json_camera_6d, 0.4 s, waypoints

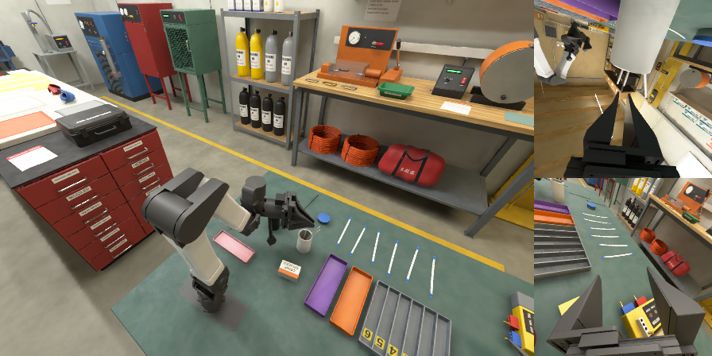R 549 324 458, -28 -35 89, 73 -69 -4, 75. L 133 138 667, 99 11 -10, 14 -59 79, 14. Camera 656, 0 -77 -64
{"right": {"position": [0.549, 0.324, 0.458], "rotation": [-0.629, -0.635, -0.448, 0.725, -0.687, -0.045], "gripper": 0.075}, "left": {"position": [0.133, 0.138, 0.667], "rotation": [-0.032, 0.796, 0.604, 0.145, -0.595, 0.791], "gripper": 0.014}}

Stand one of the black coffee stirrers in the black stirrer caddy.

{"right": {"position": [0.549, 0.324, 0.458], "rotation": [-0.629, -0.635, -0.448, 0.725, -0.687, -0.045], "gripper": 0.075}, "left": {"position": [0.131, 0.109, 0.658], "rotation": [-0.101, 0.836, 0.539, 0.023, -0.540, 0.842], "gripper": 0.022}}
